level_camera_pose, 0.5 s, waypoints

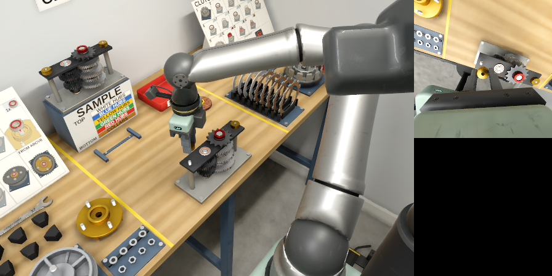R -67 625 621, 0 100 0, 29 0 96, 26. Base. Camera 816, -2 70 72, 100 3 0
R483656405500600500529500596026 B500500500

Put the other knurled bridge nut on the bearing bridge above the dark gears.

R482657404500600500528499596015
